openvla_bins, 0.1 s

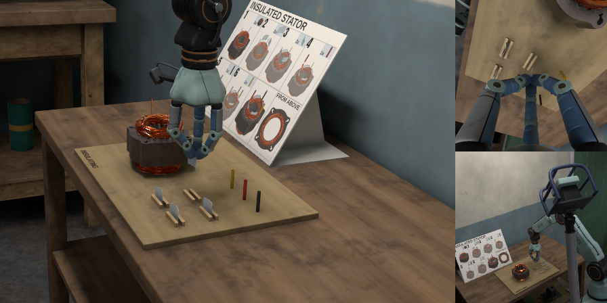R -53 -3 1201, -5 93 37, 90 -12 43, 0, tips 0 -9 146, 6 3 146, -6 3 146. Base. Camera 1349, 5 -93 -37

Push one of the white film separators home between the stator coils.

127 122 128 128 121 125 0 128 128 128 128 128 128 128 128 128 128 128 128
